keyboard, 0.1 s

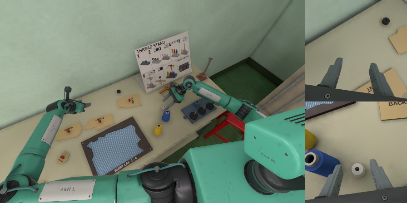R 133 835 540, -58 78 -24, -38 0 92, 50. L -373 781 489, 19 75 64, 96 0 -28, 50. Base. Camera 913, 4 83 55, 100 -5 0

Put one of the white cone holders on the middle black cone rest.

L> a24 f7 s1 q3
